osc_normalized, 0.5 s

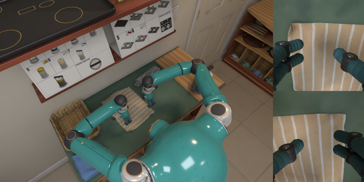R 417 -104 94, 2 0 -100, -99 -13 -2, 42, tips 0 -30 145, 12 30 146, -12 29 146. L 396 91 93, 2 -1 -100, 99 13 2, 43, tips 0 30 145, 12 -29 147, -12 -29 147. Base. Camera -78 271 1148, 48 -29 -83, -55 -84 -3

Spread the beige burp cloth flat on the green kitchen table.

[-0.059, -0.012, 0.005, -0.004, 0.015, 0.003, 0.33, 0.000, 0.000, 0.000, 0.000, 0.000, 0.000, 0.000, 0.000, 0.000, -0.062, -0.010, 0.007, 0.002, 0.013, 0.005, 0.33, 0.000, 0.000, 0.000, 0.000, 0.000, 0.000, 0.000, 0.000, 0.000, 0.000, 0.000, 0.000]
